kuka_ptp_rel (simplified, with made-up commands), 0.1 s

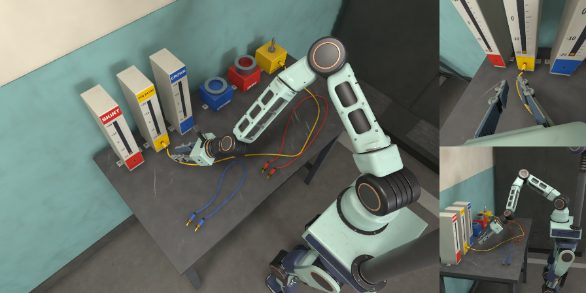R joints 20 58 52 119 30 -40 116, 599 260 119, 68 34 -65, 45 -89 1, 26. Torso joints 437. Base. Camera 83 504 1054, 40 -34 -85, -66 -75 -1

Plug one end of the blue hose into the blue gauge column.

PTP_REL {A1 3.00, A2 0.48, A3 0.65, A4 1.47, A5 -4.77, A6 4.05, A7 -1.64}
